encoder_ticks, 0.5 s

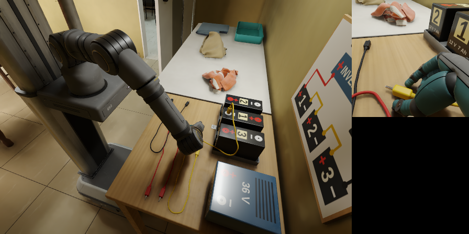R joints 21 70 8 70 45 69 -82, 485 34 12, -51 40 -76, 62 79 0, 15, tips 13 20 105, 13 59 106, 5 37 62. Torso joints 582. Base. Camera 571 -425 545, -21 67 -71, 95 32 2
2288,2845,2139,2850,2557,2836,1110,15,13,20,105,13,59,106,5,37,62,582,0,0,2048

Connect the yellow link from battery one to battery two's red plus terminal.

2287,2845,2139,2850,2556,2836,1111,4,12,28,105,13,50,106,5,37,63,582,0,0,2048
